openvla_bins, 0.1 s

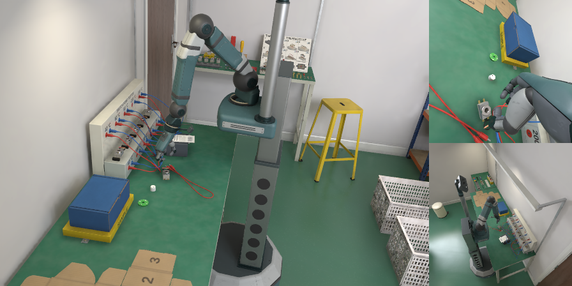R -213 69 1775, 9 72 69, -74 51 -44, 13, tips 17 27 107, 18 66 107, 6 44 74. Base. Camera 1824, 8 -88 -47

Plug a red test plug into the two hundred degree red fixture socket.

128 128 128 128 128 128 35 128 128 128 128 128 128 128 128 128 122 128 128
